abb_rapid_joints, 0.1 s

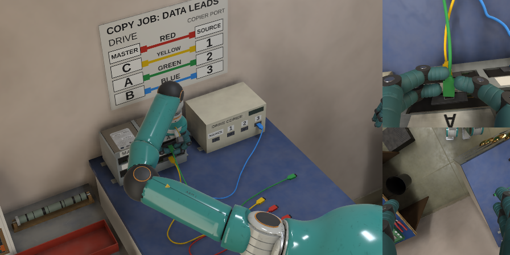R joints 162 73 -77 101 140 -115 -14, 334 -163 324, 0 0 -100, 0 100 0, 126, tips 0 -75 146, 12 74 147, -12 74 147. L joints 100 93 -57 88 97 -98 -54, 529 445 83, 8 2 -100, -25 97 0, 9, tips 0 17 130, 12 -4 132, -12 -13 130. Torso joints 380. Base. Camera -852 407 1290, 78 -1 -63, -4 -100 -4
T_ROB_R: MoveAbsJ [161.7,72.6,-77.0,100.6,139.5,-115.2,-14.0], vmax, fine, tool0;
T_ROB_R: g_MoveTo 126.1;
T_ROB_R: Set_thumb [0.0,-74.9,145.6];
T_ROB_R: Set_index [11.5,73.6,146.7];
T_ROB_R: Set_middle [-11.5,73.6,146.7];
T_ROB_L: MoveAbsJ [99.8,93.2,-56.8,88.0,97.3,-98.3,-54.2], vmax, fine, tool0;
T_ROB_L: g_MoveTo 9.0;
T_ROB_L: Set_thumb [0.0,17.4,130.0];
T_ROB_L: Set_index [11.5,-4.5,131.6];
T_ROB_L: Set_middle [-11.5,-12.8,130.0];
Set_torso [380.4];
Set_base [0.0,0.0,0.0];

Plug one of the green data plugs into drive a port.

T_ROB_R: MoveAbsJ [161.6,72.6,-77.0,100.5,139.4,-115.2,-14.2], vmax, fine, tool0;
T_ROB_L: MoveAbsJ [100.4,91.7,-57.0,86.1,96.7,-99.2,-54.8], vmax, fine, tool0;
T_ROB_L: g_MoveTo 0.0;
T_ROB_L: Set_thumb [0.0,1.8,121.4];
T_ROB_L: Set_index [11.5,6.5,124.1];
T_ROB_L: Set_middle [-11.5,-2.6,125.0];
Set_base [-0.1,0.0,0.0];
